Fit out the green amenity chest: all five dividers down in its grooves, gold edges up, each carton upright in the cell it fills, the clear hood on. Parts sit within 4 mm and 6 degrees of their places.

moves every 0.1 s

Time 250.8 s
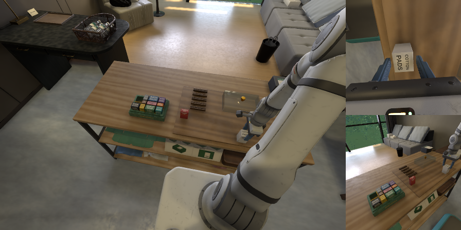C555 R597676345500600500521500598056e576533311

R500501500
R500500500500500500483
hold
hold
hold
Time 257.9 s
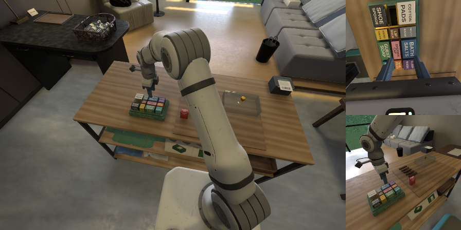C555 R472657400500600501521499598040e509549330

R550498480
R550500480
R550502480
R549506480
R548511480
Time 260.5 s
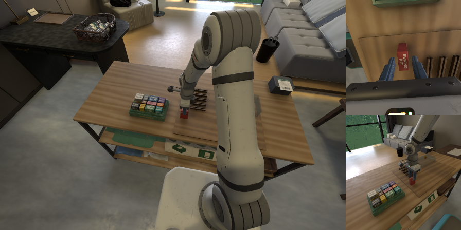C555 R517675383500600500520500598036e529541329

hold
hold
hold
hold
R499489500
R497478501
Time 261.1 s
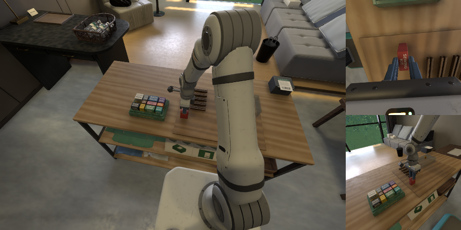C555 R517674382500600500520500598022e529540328

R489467503
R480462505
R469465508
R461473510
R455481512
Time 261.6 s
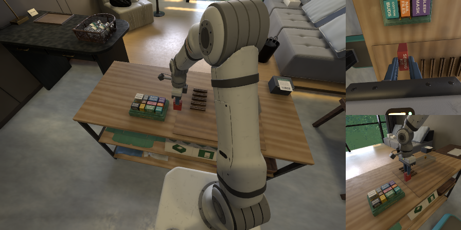C555 R506657385500600500521500598022e525534320

R452488512
R451493513
R451496513
R451499513
R451500512
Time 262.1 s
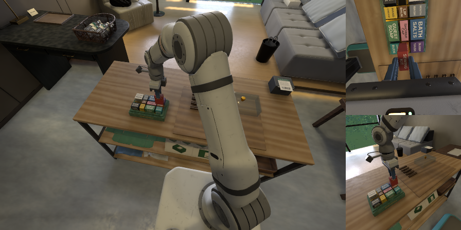C555 R477652392501600500521500598022e512541323

R451500513
R451500513
R451500513
R454501512
R465504509
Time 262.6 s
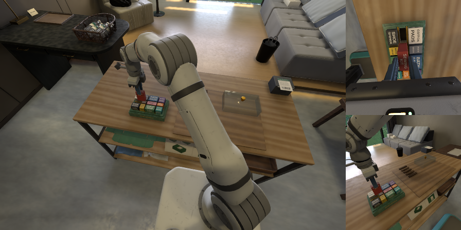C555 R453652398501600500521500598022e498555329

R477507506
R489504502
R497501500
R500499500
hold
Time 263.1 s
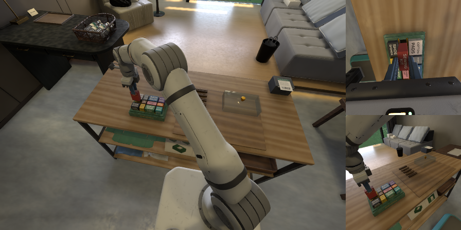C555 R444654401500600500521500598022e495560331

R500501500
R500508500
R500516500
R500523500
R500527500
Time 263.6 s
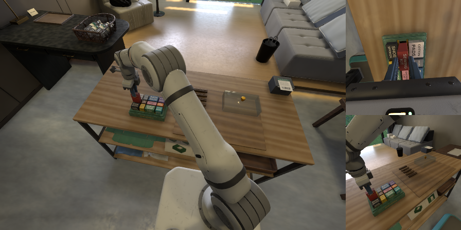C555 R444660401500600500521500598022e494563332

R501528499
R501526500
R500520500
R500514500
R500507499
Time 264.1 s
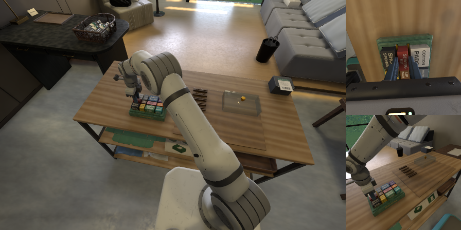C555 R444672400500600500521500598022e492568334

hold
hold
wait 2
R500500500500500500510
R500500500500500500508
hold
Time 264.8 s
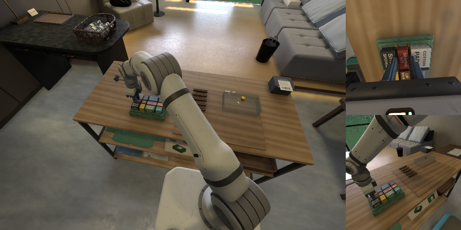C555 R444673400500600500521500598028e492569335

hold
R500494500
R501483500500501500500
R509472501500503500511
R522465501500506500500
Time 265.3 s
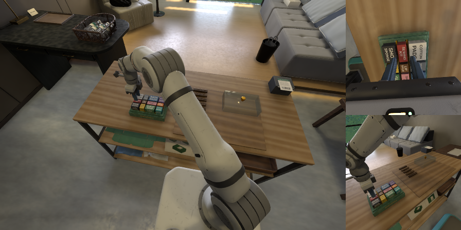C555 R446667401500600500523500597030e494565333

R535466501500509500500
R543473501500512500500
R549482501499514500500
R552488501499514500500
R553492501500514499500
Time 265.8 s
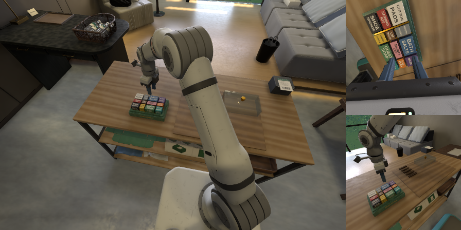C555 R472654402500600500546500589041e508550330

R554495501500515499500
R554497501500515500500
R554499502500514500500
R553499501500514499500
R553500501500515499500
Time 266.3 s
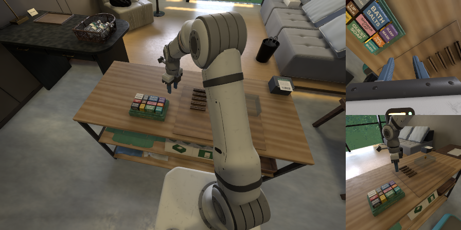C555 R502652403500600500569500573041e523542328

R553500501500515500500
R554500501500515500500
R554499502500514499500
R553499501500514499500
R553500501500515500500
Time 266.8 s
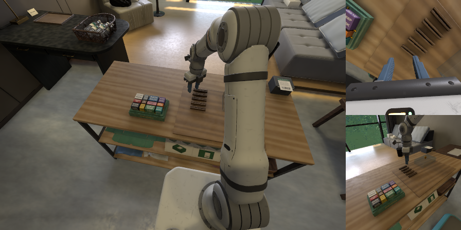C555 R531652404500600500586500551041e537539328

R554500501500515500500
R554500502500514499500
R553500502500515499500
R553500501500515500500
R554500501500515500500
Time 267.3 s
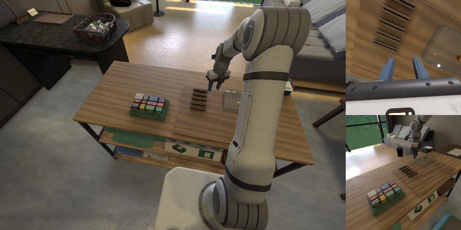C555 R558653404500600500596500527041e551540328

R554500501500514499500
R553500501499514499500
R553500502500515500500
R554501501500515500500
R553504501500514499500
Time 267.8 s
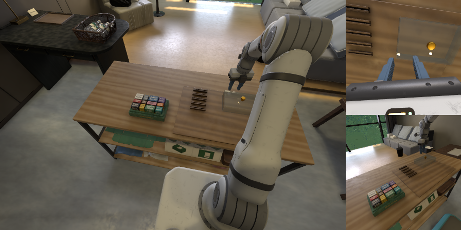C555 R590653405500600500600500497041e565544330

R552508501500514499500
R546518501500513500500
R536530501500510500500
R522535501500506499500
R509531500
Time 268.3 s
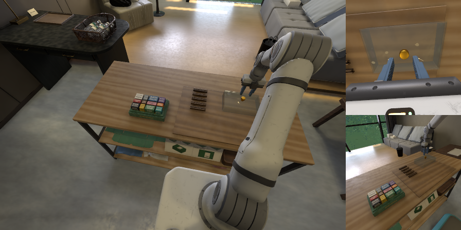C555 R609667406500600499598500479041e577555334

R502520499
R500508499
R499501500
hold
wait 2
R500500500
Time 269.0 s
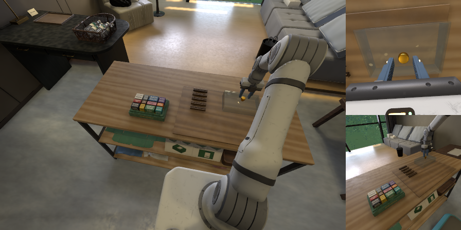C555 R609670406501600500598499479041e578557336

R500502500
R500504500
R500504500
R500504500
R500505500
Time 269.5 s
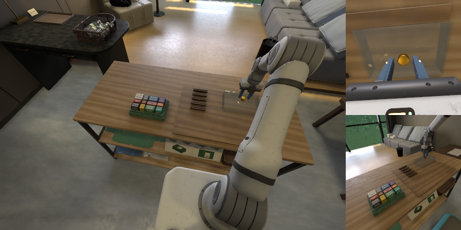C555 R609672406501600500598499479041e579558337

R500505500
R500505500
R500505500
R500505500
R500504499
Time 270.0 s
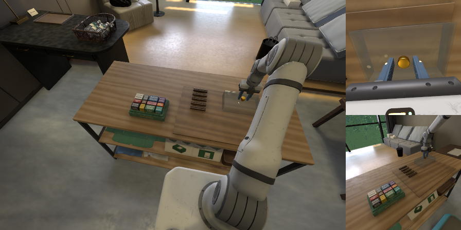C555 R609675406501600500598499479041e579560338

R500504499
R500504500
R500503500
hold
hold
R500500500500501500472
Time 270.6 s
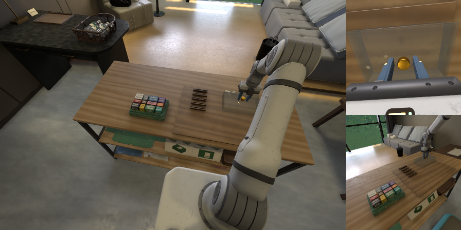C555 R609677406501600500598499479041e579561338

hold
hold
hold
hold
hold
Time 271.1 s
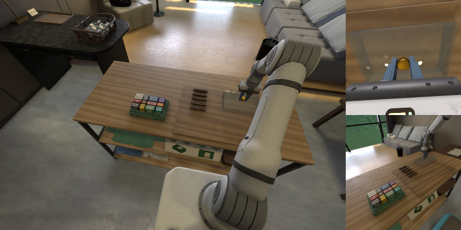C555 R609677406501600500598499479025e579561338

hold
hold
R499488500
R497476499
R489462499
R480455499
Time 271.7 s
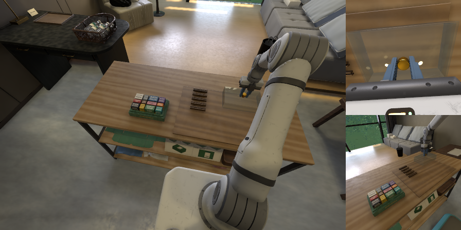C555 R606665405501600500598499478025e577555335

R469457499
R460464498
R454472498
R451477498
R449482498
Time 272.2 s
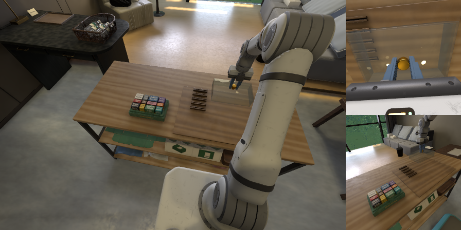C555 R586650405501600500598499478025e564542328

R448486497
R447490497
R447491498
R447493498
R447495497
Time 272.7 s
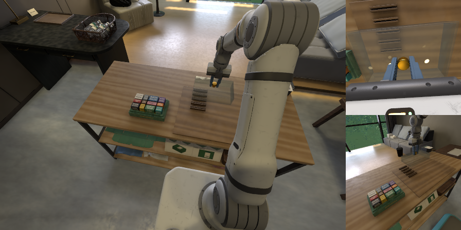C555 R554645403501600500598499478025e550536325

R446496497
R446497497
R446498497
R447499498
R447499498
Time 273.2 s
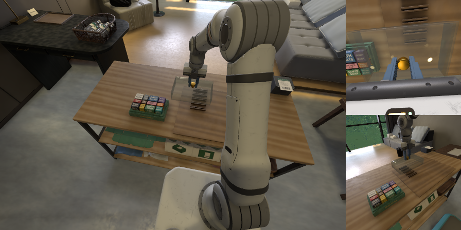C555 R524644402501600500598499478025e536535324

R446499497
R446499497
R446499497
R447499498
R447500497
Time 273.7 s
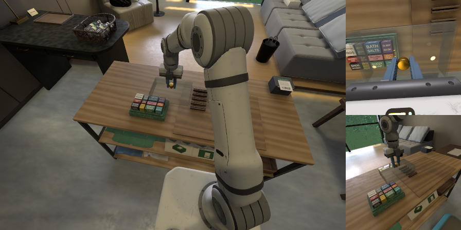C555 R495644400501600500598499478025e523538324

R447501497
R447503498
R448508498
R451515497
R462527498
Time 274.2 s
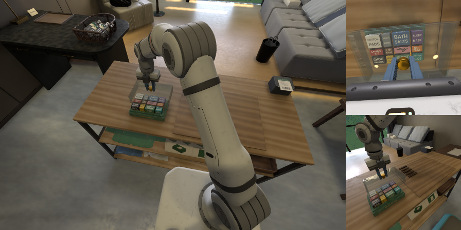C555 R469648399501600500598499478025e509546327

R475537499
R488536500
R497527500
R501513499
hold
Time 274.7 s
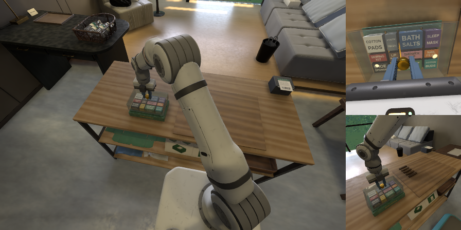C555 R462664398500600500598500479025e502555331

hold
R500498500499500500500
R500499500
R500501500
R501502499
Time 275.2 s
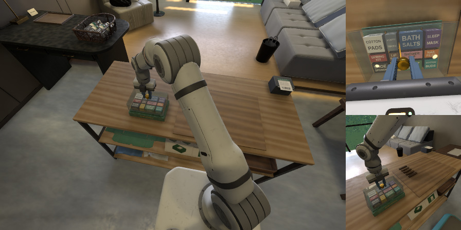C555 R462664399500600499598499478025e502555332

R500503499
R500504500
R500505500
R500505500
R500504499
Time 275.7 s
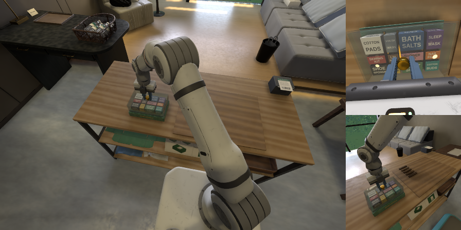C555 R462667399501600499598499479025e502557333

R500504500
R500506500
R500506500
R500506500
R500506500
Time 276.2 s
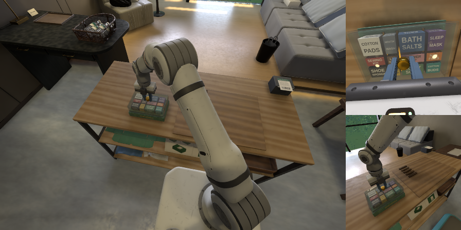C555 R462670399500600499598499479025e501558334

hold
R500501500
R500500500
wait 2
R500501500500500500510
R500501500500500500508
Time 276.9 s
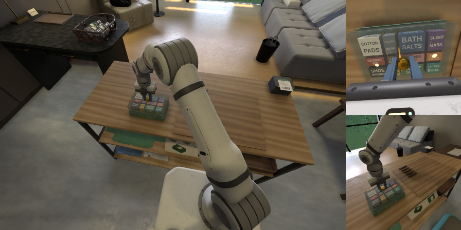C555 R462670399500600499598499479025e501558333

hold
hold
hold
R500499500
R500494500
R500486500
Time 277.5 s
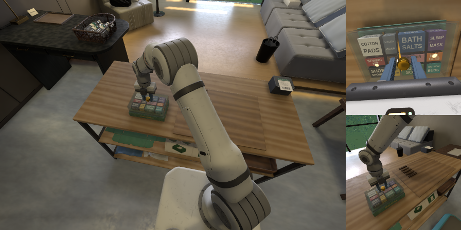C555 R462670398500600499598499479033e502558333

R500475500500500500527
R501463499
R504458494
R508459486
R510470482
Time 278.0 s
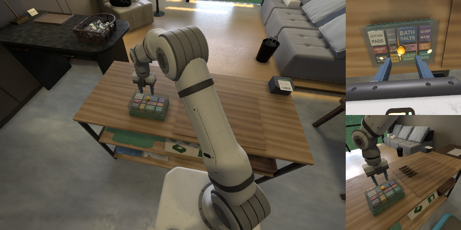C555 R464651396500600499598500479057e506547326

R511485481
R508495486
R504499494
hold
hold
